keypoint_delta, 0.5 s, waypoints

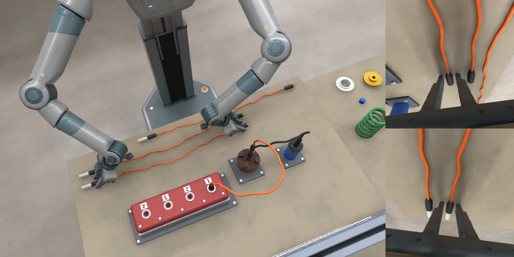R -502 1242 367, -55 81 -20, 35 0 -94, 31. L 144 1242 617, 53 82 20, -36 0 93, 31. Base. Camera 1260, -6 90 44, 100 7 0

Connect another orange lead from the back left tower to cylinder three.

R499498500512500472491500530 L500498500510500471488500529 B500500500
